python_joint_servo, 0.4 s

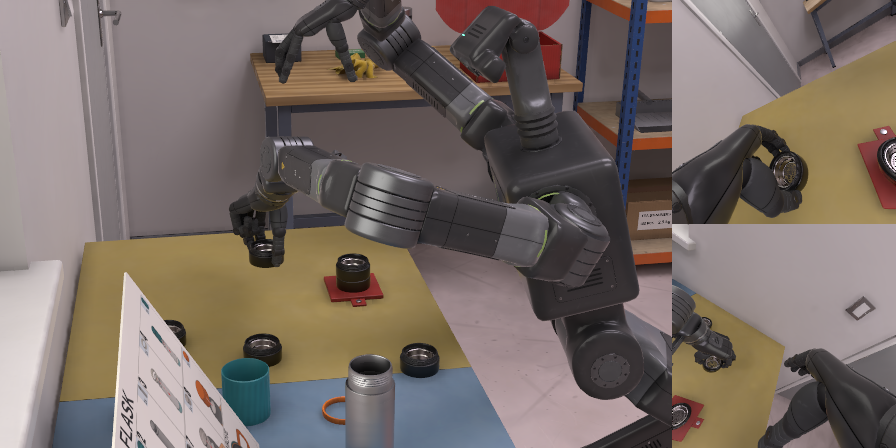R joints 140 34 -63 98 -88 115 -116, 447 -140 346, 0 0 -100, 100 0 0, 96, tips 15 -12 123, 21 106 124, 4 106 125, -13 107 122, -28 104 102. L joints 131 30 -107 101 104 -47 11, 534 8 85, 1 0 -100, -52 85 0, 52, tips 15 -12 124, 24 -79 125, 6 -79 125, -10 -41 58, -22 -40 53. Torso joints 125. Base. Camera 424 1617 794, 0 -93 -38, -100 1 0
right.servo_j([2.443, 0.595, -1.106, 1.714, -1.537, 2.014, -2.023])
right.gripper.move(0.096)
right.move_thumb(0.015, -0.012, 0.123)
right.move_index(0.021, 0.106, 0.124)
right.move_middle(0.004, 0.106, 0.125)
right.move_ring(-0.013, 0.107, 0.122)
right.move_little(-0.028, 0.104, 0.102)
left.servo_j([2.283, 0.531, -1.860, 1.764, 1.818, -0.812, 0.187])
left.gripper.move(0.052)
left.move_thumb(0.015, -0.012, 0.124)
left.move_index(0.024, -0.079, 0.125)
left.move_middle(0.006, -0.079, 0.125)
left.move_ring(-0.010, -0.041, 0.058)
left.move_little(-0.022, -0.040, 0.053)
torso.move(0.125)
base.move(0.000, 0.000, 0.000)

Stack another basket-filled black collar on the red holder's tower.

right.servo_j([2.441, 0.595, -1.107, 1.714, -1.539, 2.013, -2.023])
left.servo_j([2.443, 0.539, -1.911, 2.118, 1.626, -0.762, 0.669])
left.gripper.move(0.036)
left.move_thumb(0.016, -0.030, 0.122)
left.move_index(0.023, -0.070, 0.124)
left.move_middle(0.006, -0.069, 0.123)
left.move_ring(-0.010, -0.042, 0.056)
left.move_little(-0.022, -0.041, 0.052)
